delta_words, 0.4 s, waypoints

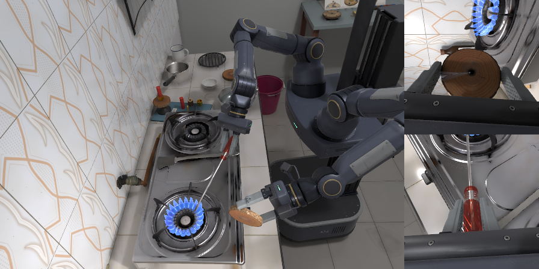R 7 736 688, -33 78 -54, -86 0 52, 25. L 49 705 415, -93 35 -13, 35 94 2, 92. Base. Camera 932, -8 69 72, 99 11 0

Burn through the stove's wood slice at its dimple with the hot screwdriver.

R up 1 away 1 tipaway 0 close 25 L right 0 tipaway 0 close 10 B500500500
